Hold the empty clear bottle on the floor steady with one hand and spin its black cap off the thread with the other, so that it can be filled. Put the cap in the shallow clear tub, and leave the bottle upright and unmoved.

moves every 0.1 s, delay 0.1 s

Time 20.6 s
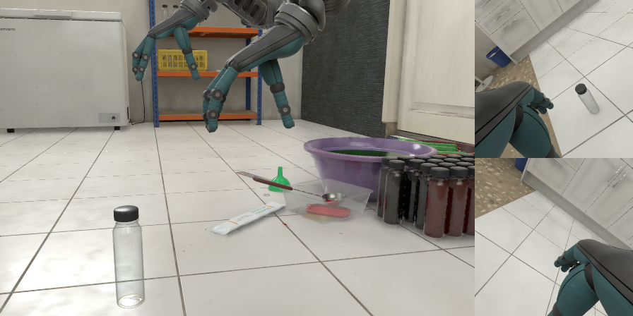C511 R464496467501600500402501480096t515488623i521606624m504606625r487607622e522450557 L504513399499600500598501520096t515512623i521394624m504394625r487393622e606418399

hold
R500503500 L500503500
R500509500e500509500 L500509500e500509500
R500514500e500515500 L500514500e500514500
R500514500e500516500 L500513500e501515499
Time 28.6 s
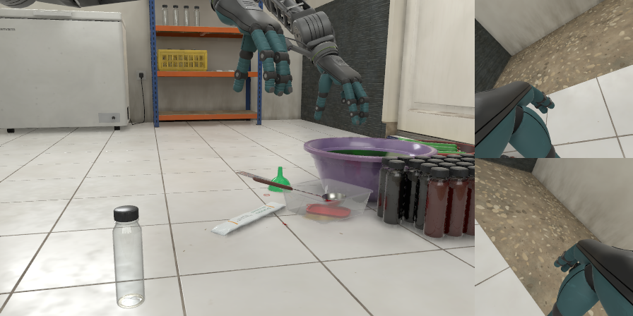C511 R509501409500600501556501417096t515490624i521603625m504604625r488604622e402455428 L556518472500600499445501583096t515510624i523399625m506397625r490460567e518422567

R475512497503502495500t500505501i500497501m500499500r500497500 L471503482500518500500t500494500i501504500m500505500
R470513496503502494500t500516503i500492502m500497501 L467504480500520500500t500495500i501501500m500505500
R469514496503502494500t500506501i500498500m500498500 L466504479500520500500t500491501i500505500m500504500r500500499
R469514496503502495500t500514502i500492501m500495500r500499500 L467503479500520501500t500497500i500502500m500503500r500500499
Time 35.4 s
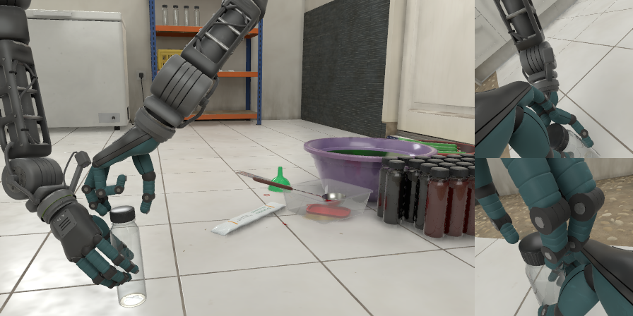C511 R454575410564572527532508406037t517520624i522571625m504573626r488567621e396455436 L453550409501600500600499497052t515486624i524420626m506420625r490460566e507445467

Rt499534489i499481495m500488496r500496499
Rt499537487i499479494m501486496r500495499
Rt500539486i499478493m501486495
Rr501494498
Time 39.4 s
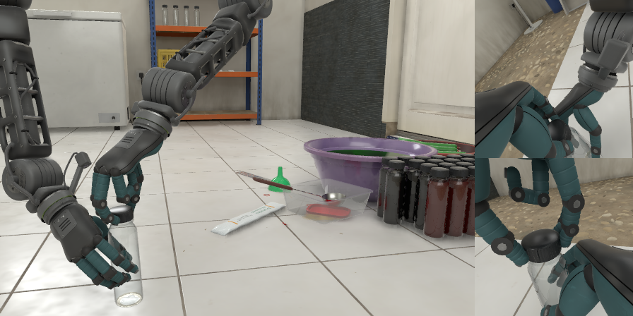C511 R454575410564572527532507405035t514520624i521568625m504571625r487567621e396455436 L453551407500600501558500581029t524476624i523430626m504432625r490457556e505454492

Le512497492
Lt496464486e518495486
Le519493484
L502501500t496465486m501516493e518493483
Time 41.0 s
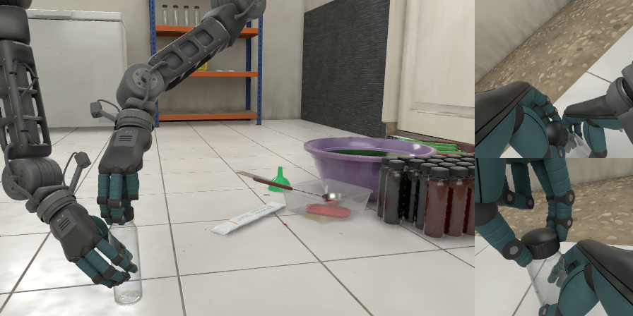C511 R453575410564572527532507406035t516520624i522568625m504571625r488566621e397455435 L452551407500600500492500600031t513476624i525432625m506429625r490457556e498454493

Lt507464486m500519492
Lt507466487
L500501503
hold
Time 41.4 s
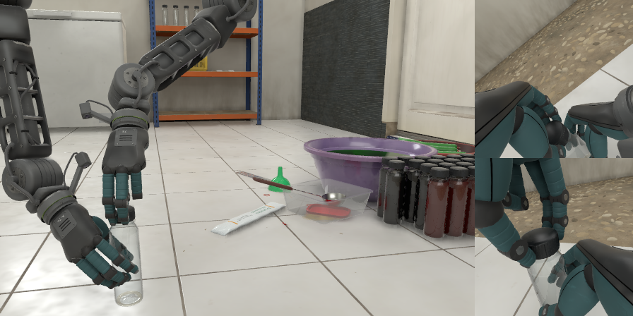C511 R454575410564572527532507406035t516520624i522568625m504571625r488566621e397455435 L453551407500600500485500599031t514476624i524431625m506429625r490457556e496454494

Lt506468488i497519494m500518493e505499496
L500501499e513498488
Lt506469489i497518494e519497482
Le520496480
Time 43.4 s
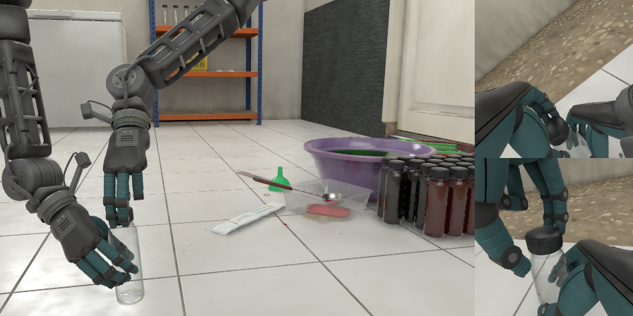C511 R453575410564572527532508406035t518520624i521569625m504571625r488565621e397455435 L453551407500600501488499599054t516487624i524418625m506418625r490459561e511443465

Rt500529491i498486496m500491498r500496499 L501500499500534500500i500501500m500502500r500501505e521486486
Rt499528492m500492498 L502500499500548500500i500503500
Ri500486496r501498499 L501499499500556501500i500502500m500501500e517473469
Rm501491497 L501499499500560501500r500500501
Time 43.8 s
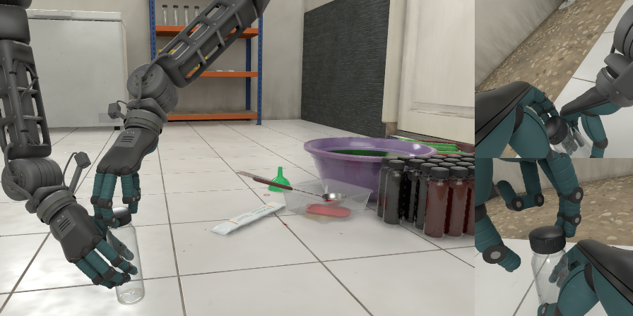C511 R454575410564572527532508406036t517520624i520570625m503571625r487565621e397455435 L453551407501600500546500589053t515487624i524419625m506419625r490460565e518436457

L500499498501561501500
L498499498501561501500
L498499499501556500500e476500492
Rt498528492r500496499 L499499501501547500500e473510503
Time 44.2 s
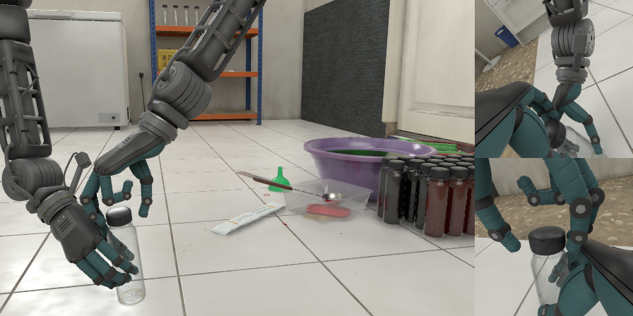C511 R454575409564572527532508406036t517520624i521570625m504571625r488565621e397455435 L452551406499600499596501527053t515487624i524420625m506419625r490460566e513431449

L502501503501533499500
L501500502501517500500
hold
hold
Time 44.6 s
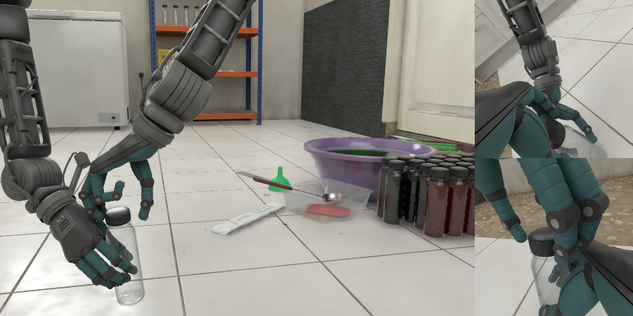C511 R453575410564572527532508406036t516520624i521570625m504571625r487566621e397455434 L453551407500600500600500497053t515487624i524420625m506419625r490460566e506433450

hold
L498500499t500495500i500505500m500504500e500503502
L496500498t500488500i500512500m500511500e498503503
Lm500511500e498503503
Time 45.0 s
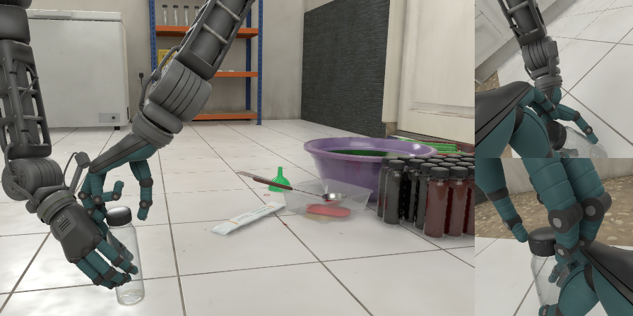C511 R454575410564572527532508406036t516520624i521570625m504571625r487565621e396455435 L452551407500600500600500497043t515482624i524425625m506424625r490460566e506434451

Lt501491499i500504499m500504499r500500499
Lt502479495i499508498m499509497r500500497
L501500499500497500500t503465488i498515496m499516494
L499499500500486500500t503465486i498517495m499519493r500500497
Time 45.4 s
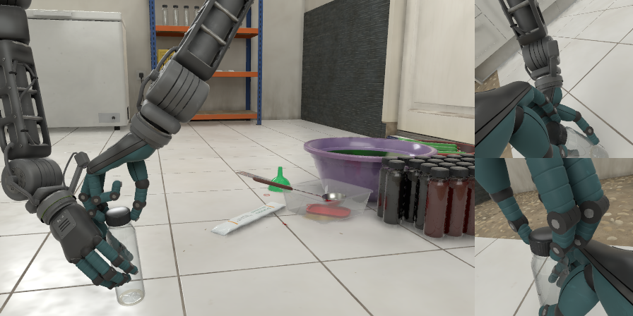C511 R453575410564572527532508406036t516520624i521570625m504571625r487566621e397455435 L452551406500600500600500499031t515475624i524431625m506427625r490460564e506435451

L499500500500472500500t503470490i498515496m500519494r500500497
Rt499530491m501490497 L500500500499458500500t502476492i498512497m500517495
Rt499532490i499484496m501489496r501495498 L499499499499449500500t502479494i499510498m500515496r500500497
Rt500535488i499482495m501488496r501494498 L499499500499447501500t502480494i499509498m499513496e505486488
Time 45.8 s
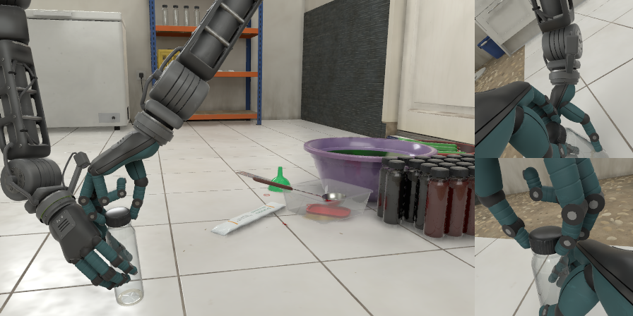C511 R454575410564572528532508406036t515520624i521570625m504572625r487566621e396455435 L452551406501600501588499548031t515476624i523432625m506428625r490460560e515431449

Rt501539486i499480494m501487496 L499499499499448501500i499508498r500499497e503501502
L500500500499447500500e506522526
Rm500487495 L500500501499444500500t502482495i499507498r500499498e502538546
L501500503500446499500e491543556
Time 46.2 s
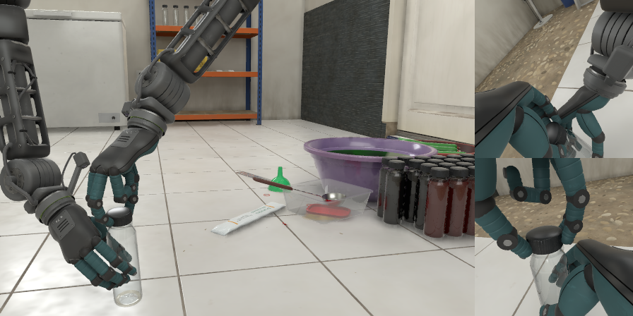C511 R453575409564572528532508406035t515521624i520570625m504572625r487566621e397455435 L451551406500600500533500595031t514476624i524432625m506427626r490459557e516436456

L501501502500453499500m500512496r500499499e479538552
L501501501499468499500t503478494i499509498m500514495e478525537
L501501500498484499500t503477493i498510497m500515494r500499499
Lt503476493r500499499
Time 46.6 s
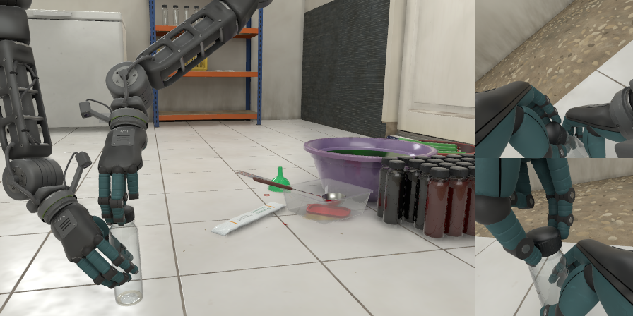C511 R453575410564572527532508406035t514520624i520569625m504571625r487566621e397455435 L452551407500600501486499599031t515476624i524432625m506427625r490458556e509447471

hold
Lt503475493i499511497m500515495
Lt502481495i499508498m500512496
Lt501493499i500503500m500504499
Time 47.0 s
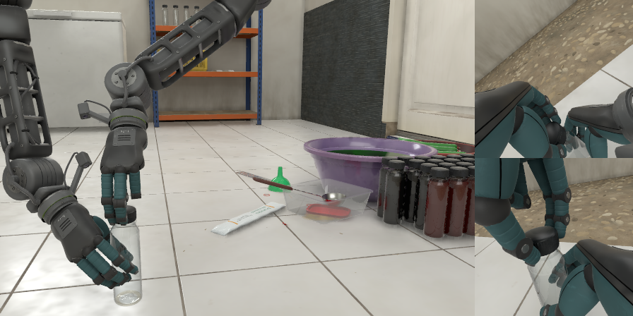C511 R454575410564572527532508406035t514520624i520569625m504571625r487566621e397455435 L452551407501600500485500599031t515476624i524432625m507427625r490457555e509447471

Lt500501500i500499500m500499500
Lt500503500i499497500m500497500
L500501500500503500500t500505500i499495500m500496500
L500500499500514501500t500510500i499489500m499492500r500502504
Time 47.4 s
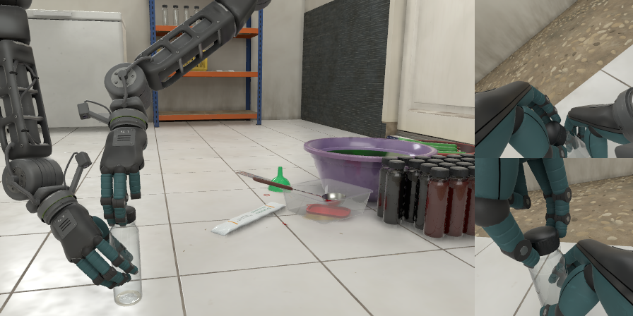C511 R453575410564572527532508406035t514520624i520569625m504571625r487566621e397455435 L452551407501600500487500599038t514479624i523428625m507423626r490457555e509447471

L500500499500528501500i500489500m499493500r500503506
L502500499501543500500i500493500m500498500r500502508
L502500499501554500500i501499500e525480475
L500499498500559501500t501500501r500500504
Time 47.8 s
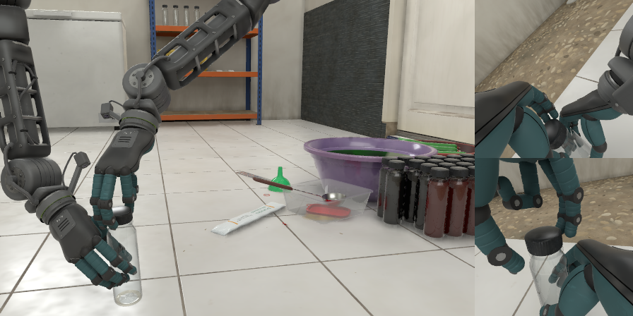C511 R453575410564572527532508406035t515520624i520569625m503571625r487566621e397455435 L452551407501600501539499592054t514487624i523418625m506419626r490460564e518442465

L498499498500560502500i500502500
L499498497500560501500i500501500
L501497496500559500500r500500501e465474461
Re504500497 L501497497501551500500e466493485
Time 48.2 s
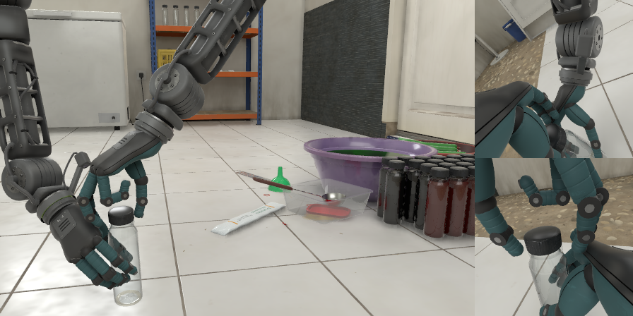C511 R453575409564572527532508406035t515520624i520569625m503571625r487566621e397455435 L451551406499600498594501535052t515487625i524420625m506419626r490460566e512429447

L502500502502541499500
L502500503502523499500
L500500502501509500500
hold
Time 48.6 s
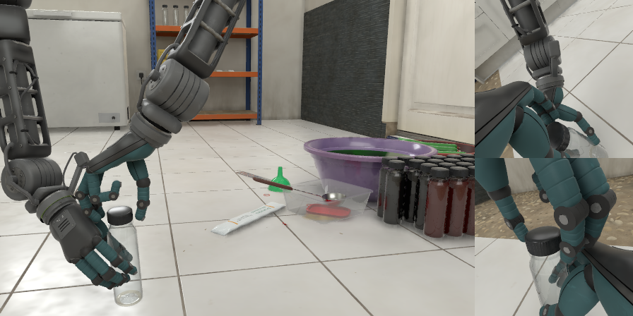C511 R453575410564572527532508406035t515520624i520569625m503571625r487566621e397455435 L452551406500600500600500497052t515487625i524420625m506419626r490460566e503431447

L501500500500500500500
hold
hold
Lt500489500i500512500m500512500e503502502
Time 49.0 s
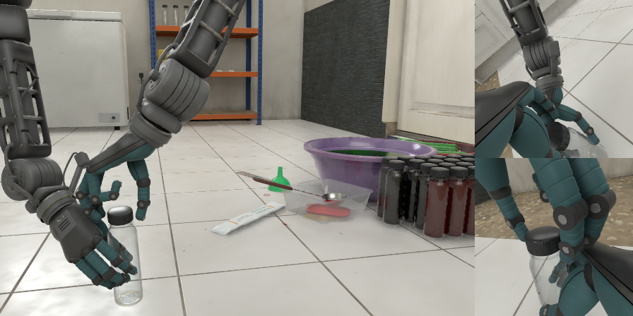C511 R453575410564572527532508406035t515520624i520569625m503571625r487566621e397455435 L452551406500600500600500497052t515487625i524420625m506419626r490460566e503431447

hold
L500500501t500496499i500502500m500502499
Lt501485496i499505498m500506497r500500498
L500499500500499500500t502470491i498512497m499513495r500500497e503502503
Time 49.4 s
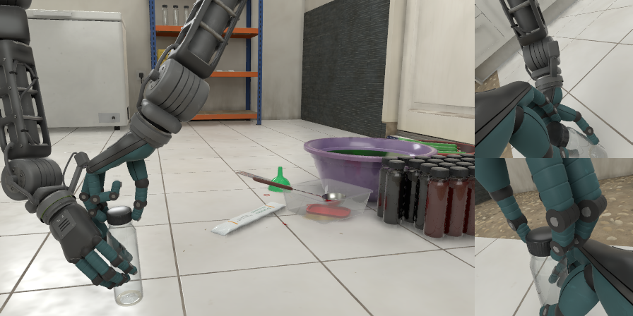C511 R453575410564572527532508406035t515520624i520569625m503571625r487566621e397455435 L452551407500600500600500497035t515478624i524428625m507427625r490460566e504431447

L500499500500497500500t504462485i498519494m499519493r500500497e507502504
L500500501500486500500i498518495r500500497e519502505
L500500500500473500500t503470489i498516496m500518494r500500497
L499499500499457500500t502475492i498513497m500516495r500500497
